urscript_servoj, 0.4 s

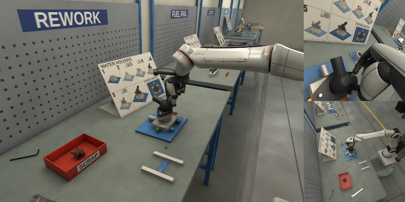R joints 11 14 84 -47 67 35, 679 -198 977, 0 0 -100, 58 -81 0, 0, tips 23 52 155, 26 79 157, 9 63 93, -14 59 83, -31 58 75. Torso joints 327. Base. Camera 349 588 1396, 44 -79 -43, -88 -48 0
servoj([0.1946, 0.2359, 1.4620, -0.8286, 1.1763, 0.6106])
rq_move(255)
set_thumb([0.023, 0.052, 0.155])
set_index([0.026, 0.079, 0.157])
set_middle([0.009, 0.063, 0.093])
set_ring([-0.014, 0.059, 0.083])
set_little([-0.031, 0.058, 0.075])
set_torso([0.327])
set_base([0.000, 0.000, 0.0000])

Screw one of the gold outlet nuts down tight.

servoj([0.1945, 0.2406, 1.4572, -0.8302, 1.1806, 0.6080])
rq_move(247)
set_thumb([0.023, 0.046, 0.155])
set_index([0.025, 0.085, 0.157])
set_middle([0.009, 0.063, 0.095])
set_ring([-0.014, 0.059, 0.085])
set_little([-0.030, 0.058, 0.076])
set_base([0.000, 0.000, -0.0004])
